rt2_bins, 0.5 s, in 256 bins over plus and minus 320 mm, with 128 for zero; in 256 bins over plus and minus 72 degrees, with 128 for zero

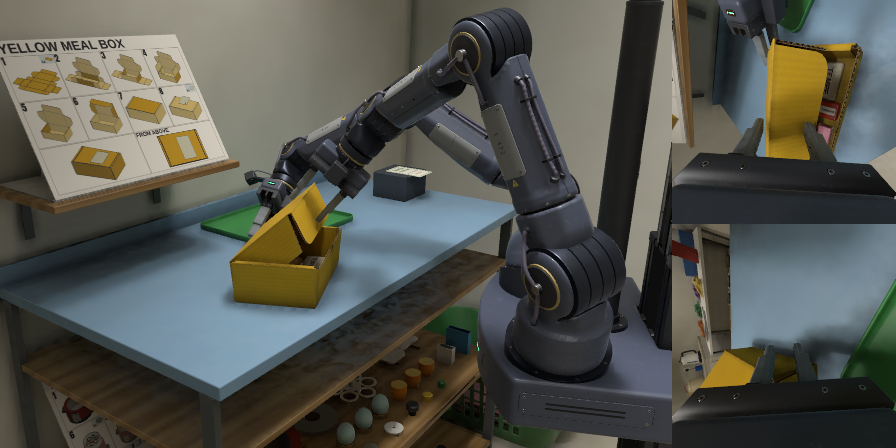R 656 -170 872, 23 75 -63, 1 -64 -76, 26. L 514 -73 981, 63 1 -77, -77 -1 -63, 56. Base. Camera 216 1127 1346, 19 -93 -31, -98 -20 1

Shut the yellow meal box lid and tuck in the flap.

0 128 128 128 128 128 128 195 125 128 111 128 117 128 126 128 128 128
